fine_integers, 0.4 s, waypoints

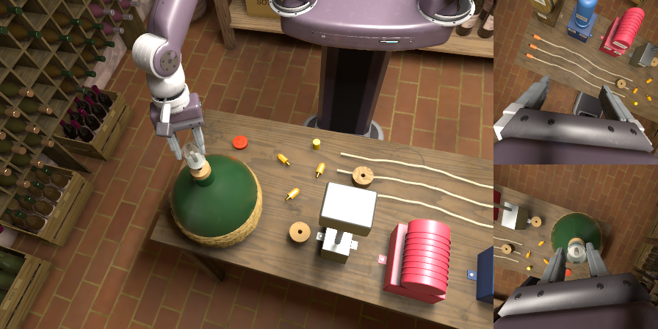R 563 -321 385, 26 7 -96, 42 -90 5, 40. L 307 394 408, 36 6 -93, 17 -99 0, 94. Base. Camera 895 -21 1037, -43 -23 -88, -24 96 -13
56307,-32072,38521,-30245,-6852,-4215,4032,30725,39388,40792,-30464,-2600,-5796,9400,0,0,0

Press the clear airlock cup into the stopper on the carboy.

56283,-32083,36439,-30246,-6855,-4227,3096,30740,39383,40790,-30462,-2598,-5790,9400,6,2,0
